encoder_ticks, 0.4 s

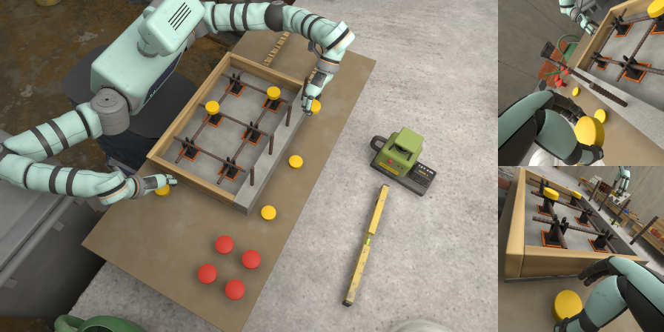R joints 117 138 -91 136 153 -66 -11, 390 -320 241, -20 19 -96, 71 70 0, 65, tips 13 1 104, 18 79 105, 3 78 105. L joints 123 47 -58 54 149 -107 -25, 695 80 364, 14 -1 -99, 12 99 1, 39, tips 13 -11 105, 18 -63 105, 3 -63 105. Torso joints 30. Base. Camera 843 -592 1217, -22 41 -88, 88 48 0
3378,3613,1010,3590,3785,1297,1927,65,13,1,104,18,79,105,3,78,105,3449,2583,1390,2666,3738,835,1765,39,13,-11,105,18,-63,105,3,-63,105,30,0,0,2048

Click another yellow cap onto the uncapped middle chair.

3377,3613,1010,3590,3785,1297,1927,66,13,0,104,18,79,105,3,78,105,3520,2620,1361,2874,3718,875,1982,24,14,-28,102,17,-52,103,3,-57,103,31,0,0,2048
